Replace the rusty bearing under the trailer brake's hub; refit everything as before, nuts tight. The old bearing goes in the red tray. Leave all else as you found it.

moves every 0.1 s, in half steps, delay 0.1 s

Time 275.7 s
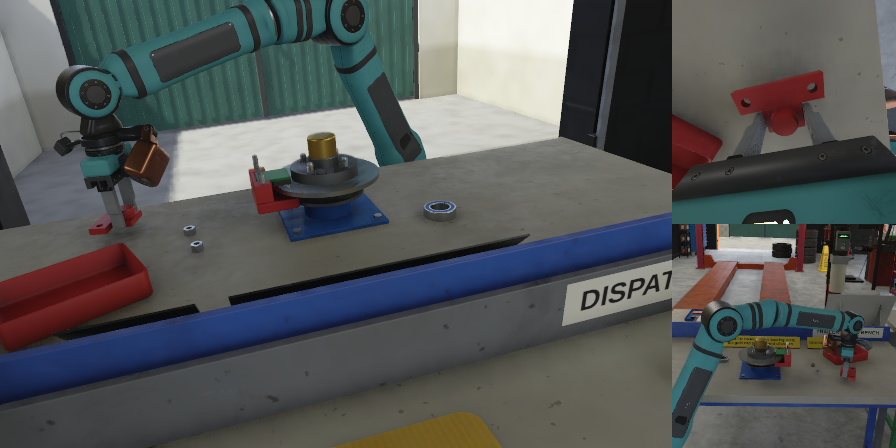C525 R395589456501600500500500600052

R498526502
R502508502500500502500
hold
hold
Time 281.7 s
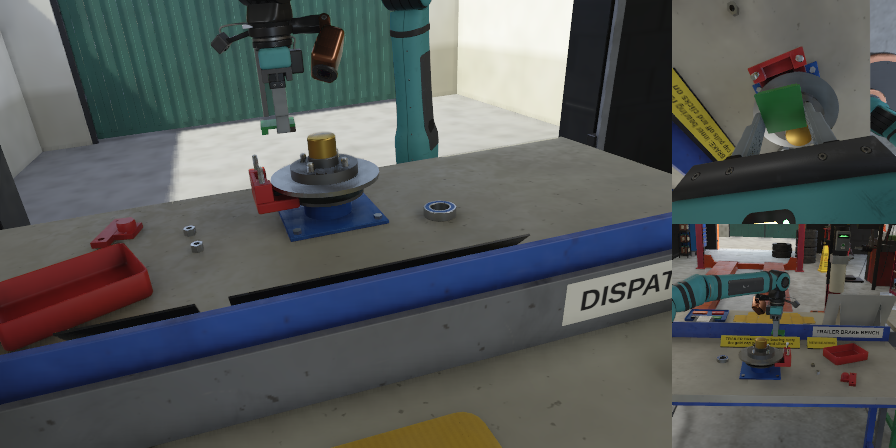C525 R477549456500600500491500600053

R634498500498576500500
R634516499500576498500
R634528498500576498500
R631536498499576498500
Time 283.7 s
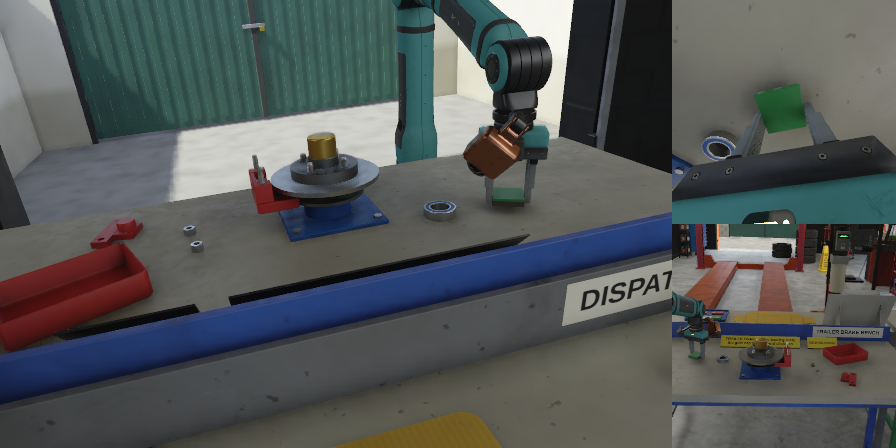C525 R572592454500600500597500474053

R501508502
hold
hold
R501500502500500500514
hold
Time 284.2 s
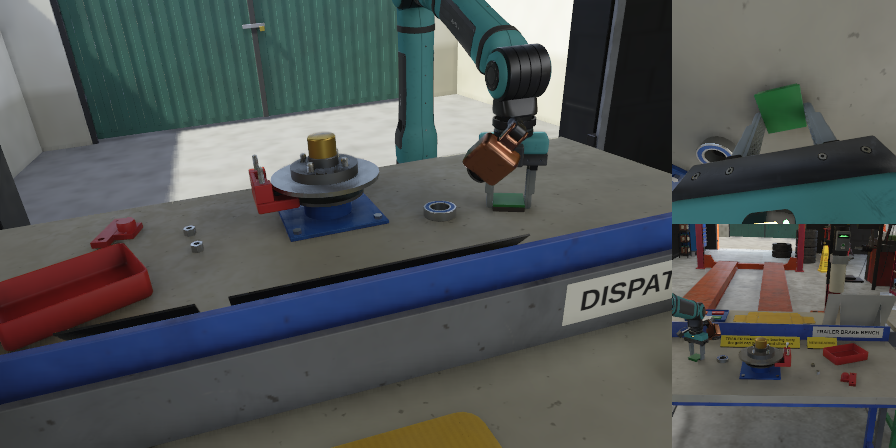C525 R572594454500600500596500474053

hold
hold
R499488502
R498472501
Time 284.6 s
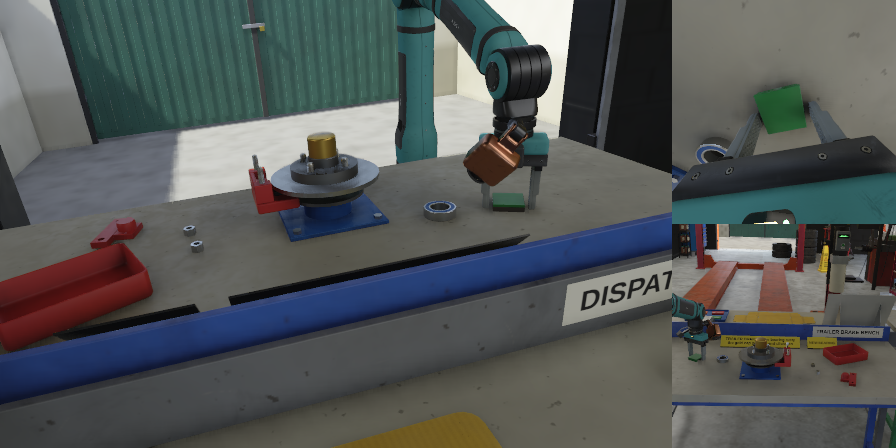C525 R572594454500600500596500474067

R486448502500504500500
R464428506500510500500
R436416509500520500500
R412418511500526500500
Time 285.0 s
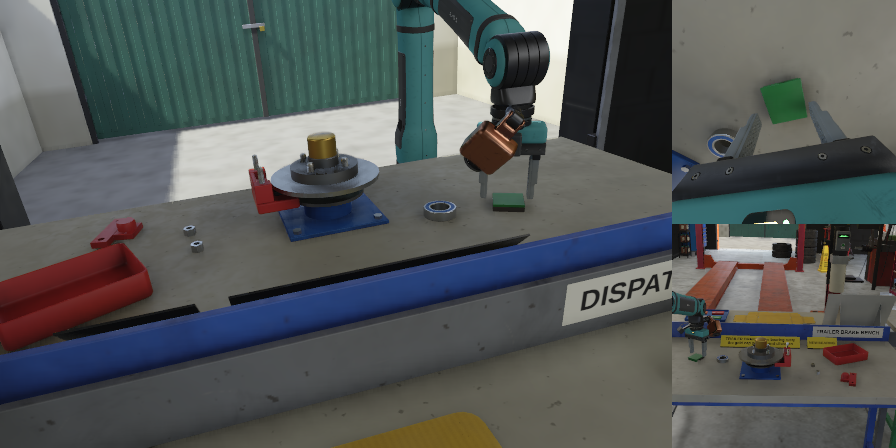C525 R570588454500600500596500472067

R397422513500532500500
R389432512500534500500
R386436514501536502497
R382440514501536502500
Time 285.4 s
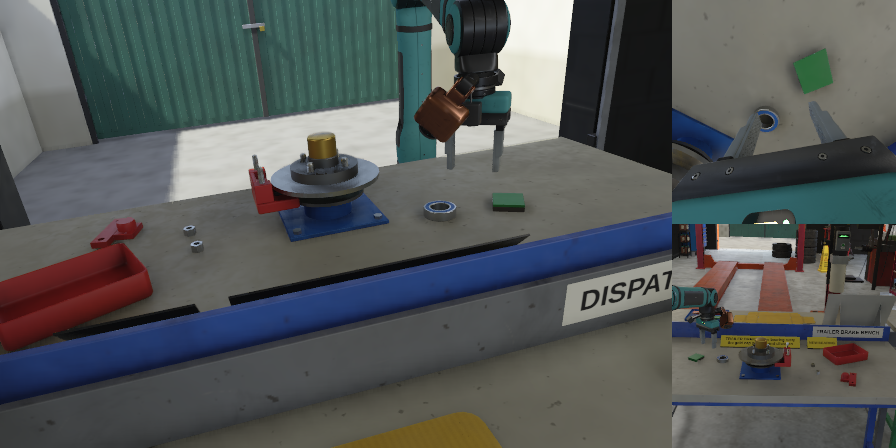C525 R553574456501600500589499455067

R380442515499536503500
R378446514499536503500
R378448516500536503500
R378450514501536502500
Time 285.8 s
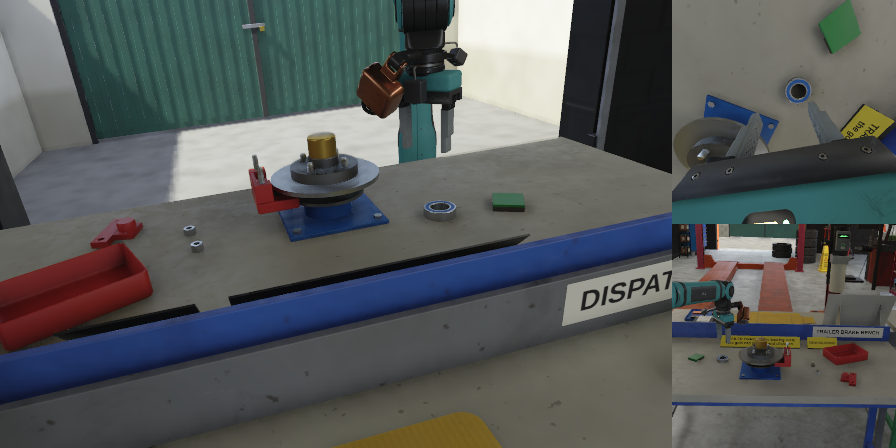C525 R530563458501600500576499435064

R378452514501538501500
R376456515501538501500
R378460514500538503500
R379466514499536502500
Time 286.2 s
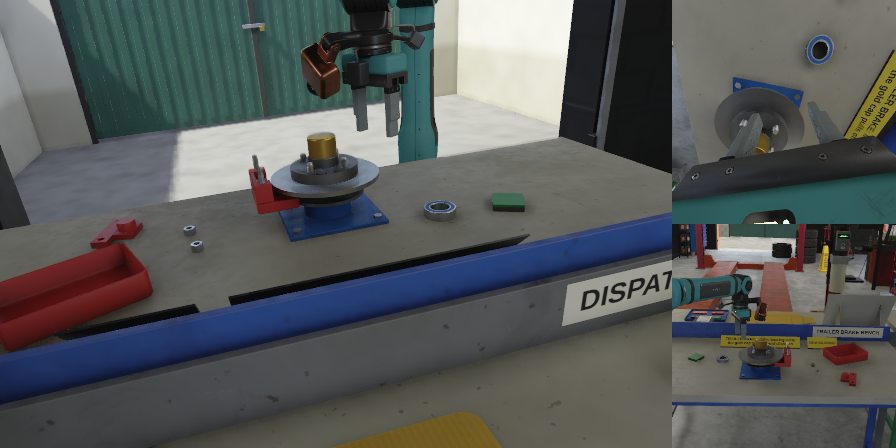C525 R512556460501600500562500421064

R396476512499532502500
R418490511500524500500
R450498509502516501500
R475500505
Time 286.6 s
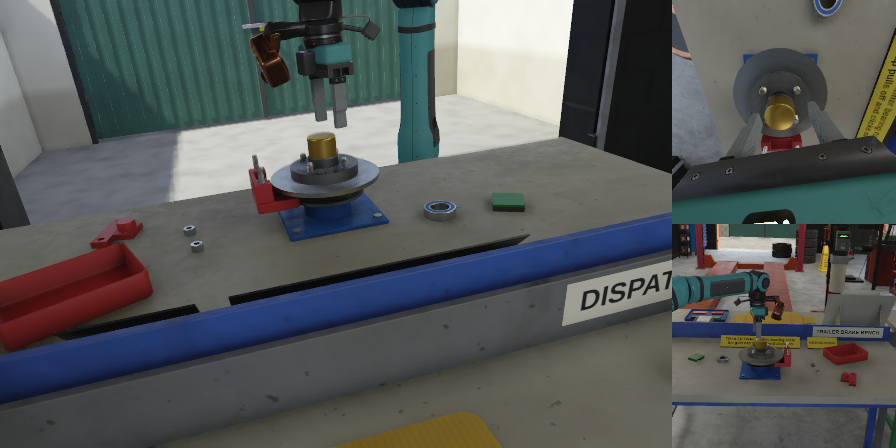C525 R493552462501600499545499411064

hold
hold
hold
hold
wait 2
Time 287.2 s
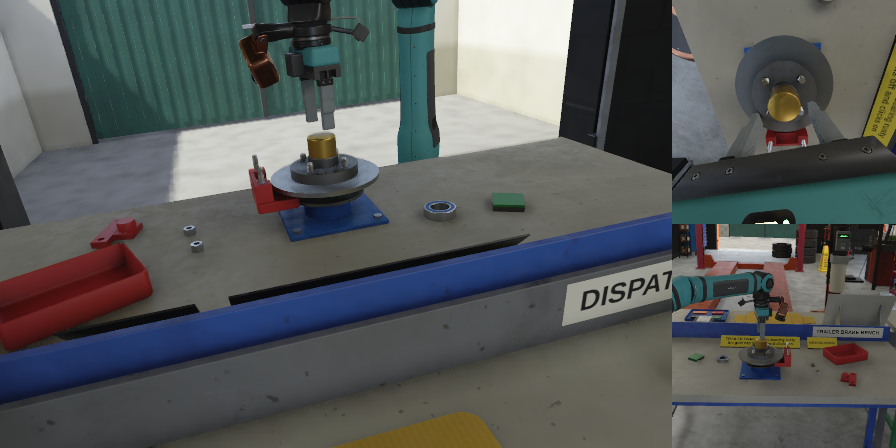C525 R490552462500600500542500409064

R501512503
R501526503
R501546503
R501554503
R501550503
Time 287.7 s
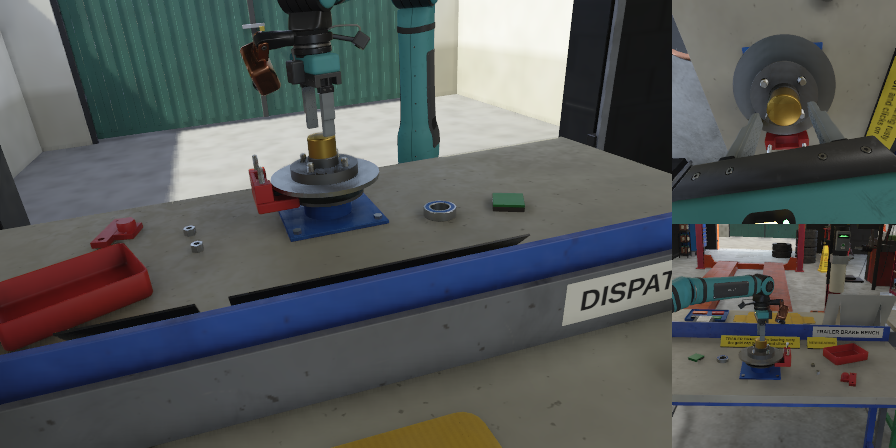C525 R490556462500600500542500409064

R501538503
R501520503
R501508503500500500460
R501500503499500502460
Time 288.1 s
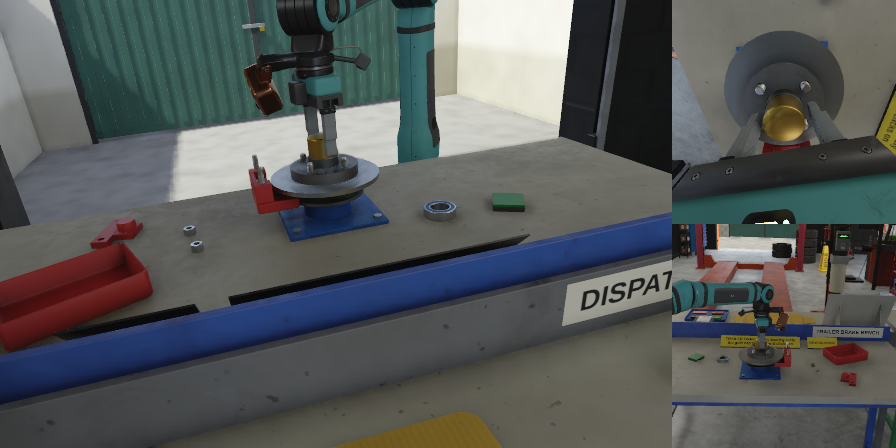C525 R490564462500600500542500409064

R501498503499500502460
hold
hold
hold
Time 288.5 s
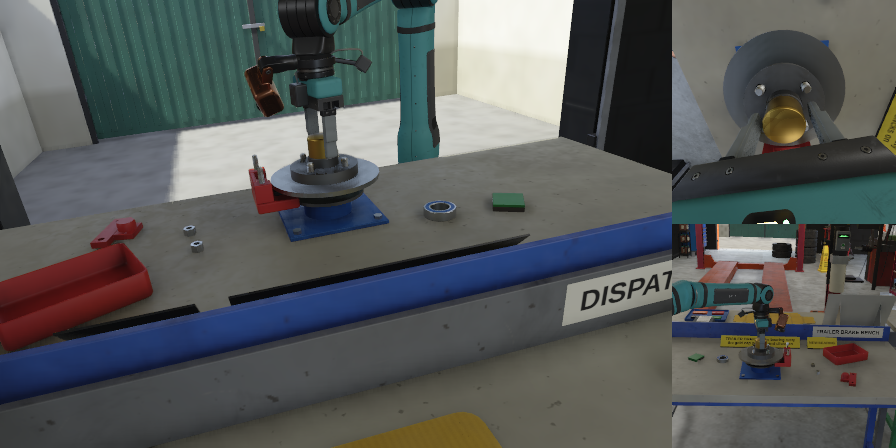C525 R490564462500600500542500409064

R499496502500500500460
R499496502500500500490
R499496502500500500490
R501488503500500500490
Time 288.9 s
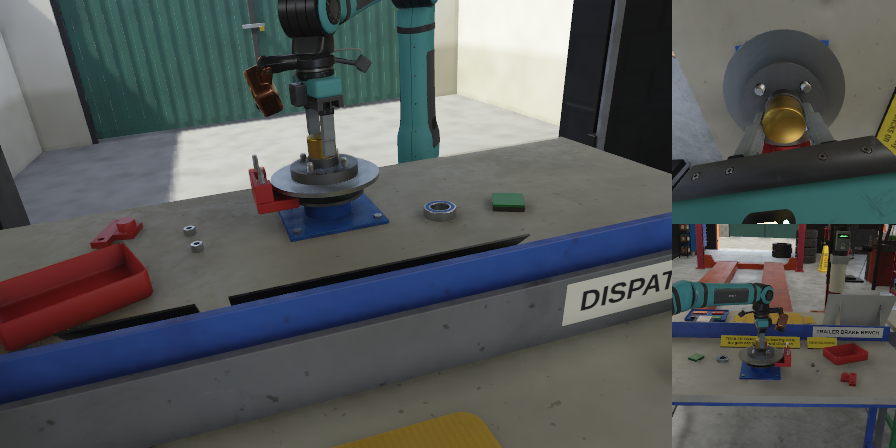C525 R490564462500600500542500409050

R501480503
R501462503
R501452503
R499436502
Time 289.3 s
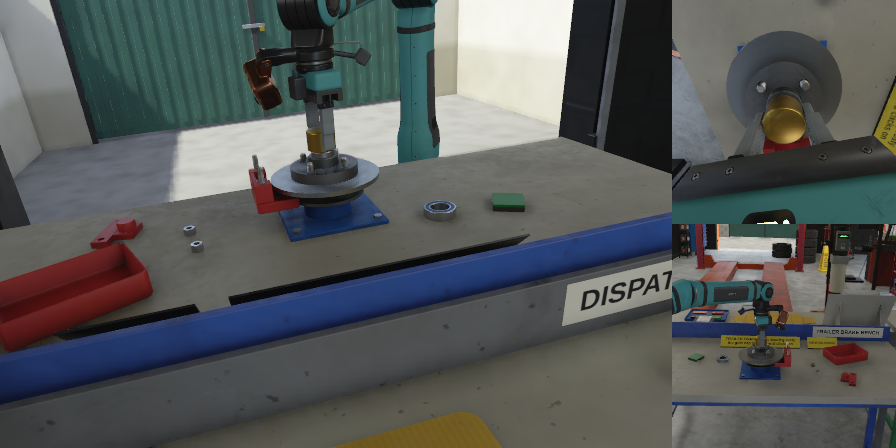C525 R490560462500600500542500409050

R495426496498504499500
R470434473498518499500
R443456446500536500500
R418486422501550498500
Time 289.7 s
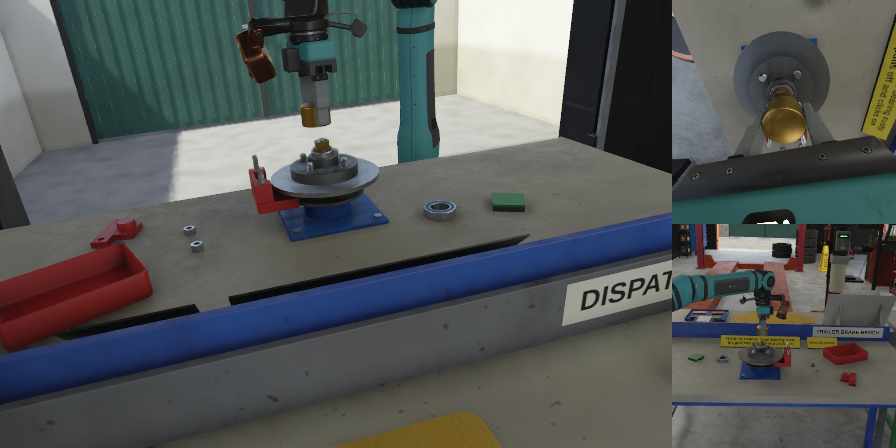C525 R487549460500600499537499407050

R410506411501556498500
R408522411500558500500
R408534412500558502500
R412544413500556502500
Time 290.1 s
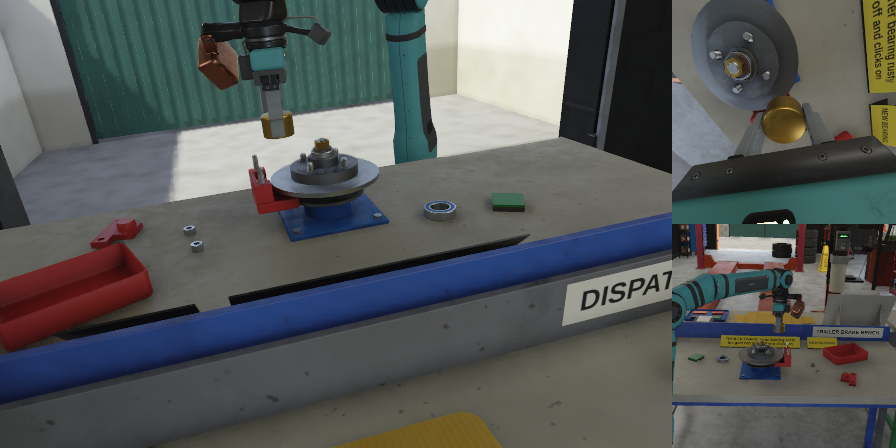C525 R470551442500600500500500400050

R414552414500554500500
R417562419500552500500
R420570422498552500500
R426580428499548502500
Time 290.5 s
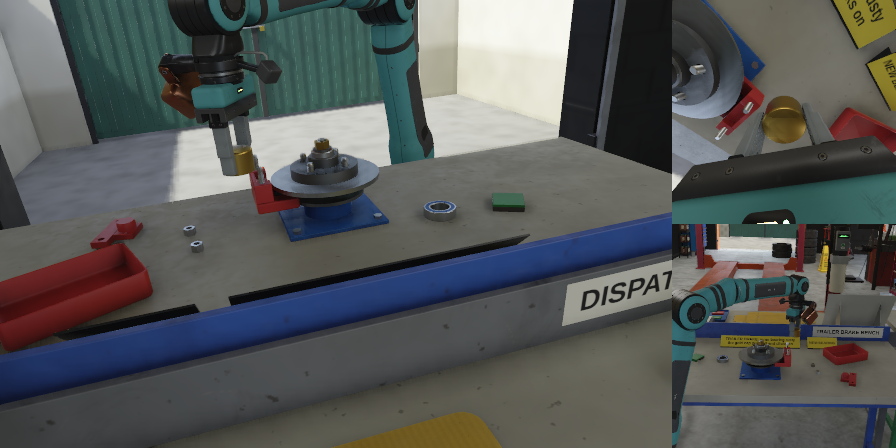C525 R455562427501600500468501405050

R432590434499544503500
R442602446500536500500
R454610458500528500500
R471602473500518500500
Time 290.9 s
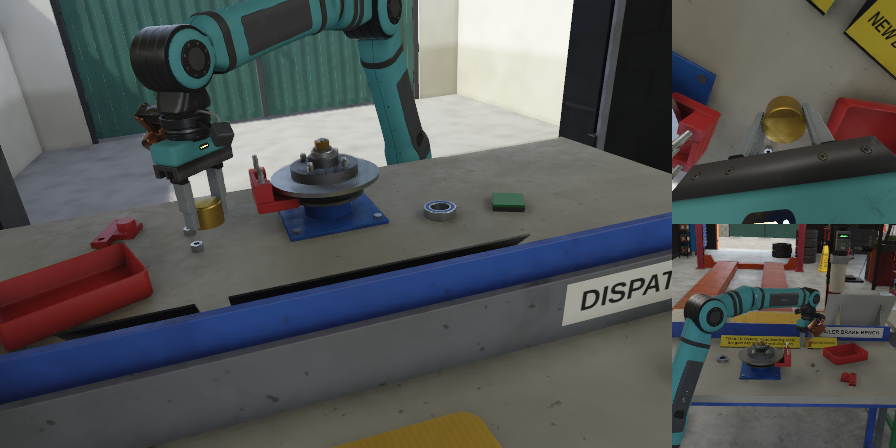C525 R445577418501600500448501415050

R483586485498510501500
R494562494
R500538500
R502518503
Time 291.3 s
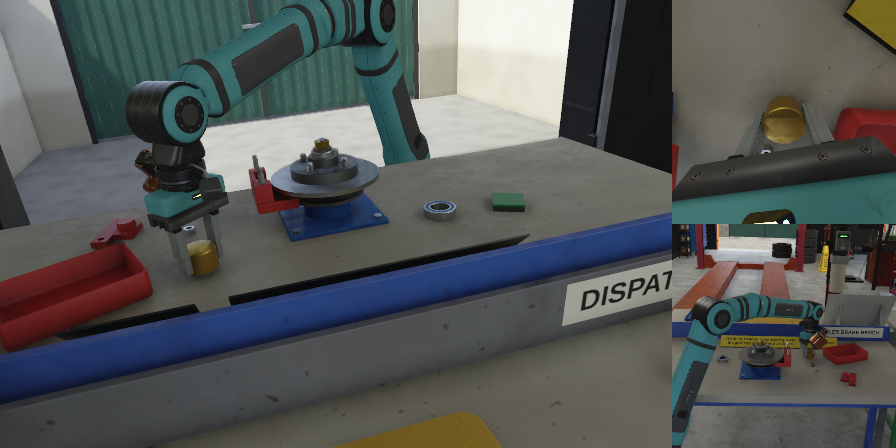C525 R442592415500600500443500418050

hold
hold
R501500502500500500513
hold
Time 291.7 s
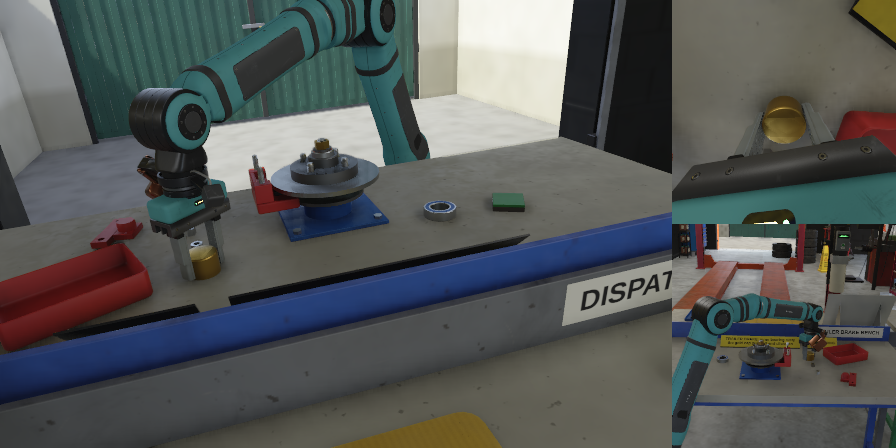C525 R442594415500600500443500418052

hold
hold
R500492503
R500480503
R500464503
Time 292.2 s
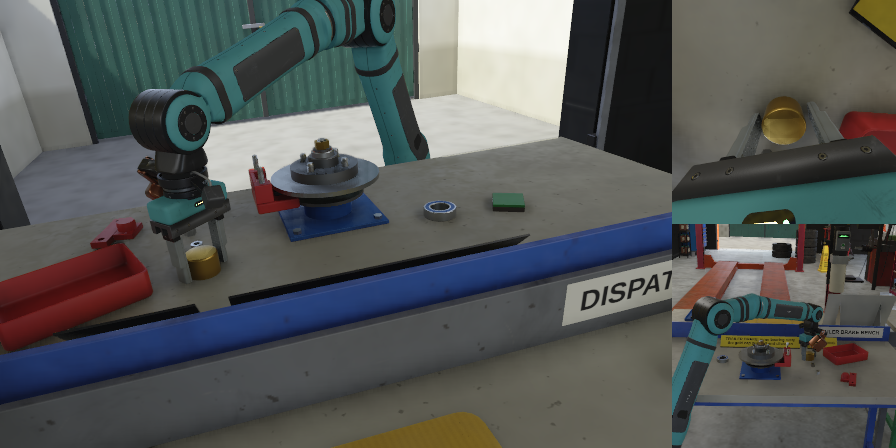C525 R442594415500600500443500418063

R502442503
R505424507500502500500
R516406516500506500500
R528396529500512500495
